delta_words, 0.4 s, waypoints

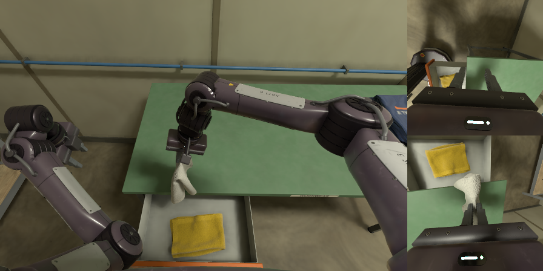R -74 561 338, -26 97 0, -97 -26 0, 9. L -392 542 335, 1 99 14, 1 -14 99, 45. Base. Head 0 52. Camera 1614, 0 79 61, 100 0 0

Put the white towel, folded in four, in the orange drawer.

R left 23 down 5 near 58 tipleft 4 close 4 L right 0 B500500500
